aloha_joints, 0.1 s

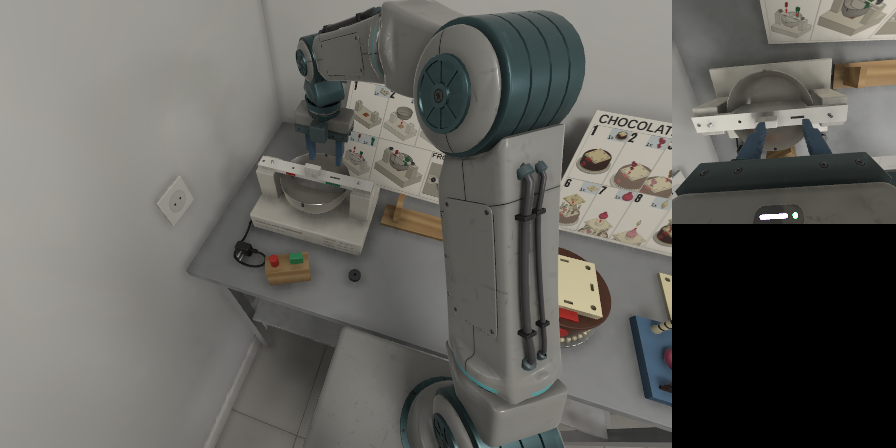R joints -33 32 12 87 -7 62 45, 480 367 218, 0 0 -100, 2 -100 0, 51. Torso joints 580. Base. Camera -10 174 719, 53 18 -83, 33 -95 0
[-0.572, 0.560, 0.210, 1.513, -0.125, 1.083, 0.787, 0.47, 0.580, 0.000, 0.000, 0.000]

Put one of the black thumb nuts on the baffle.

[-0.481, 0.502, 0.201, 1.618, -0.111, 1.035, 0.693, 0.47, 0.580, 0.000, 0.000, 0.000]
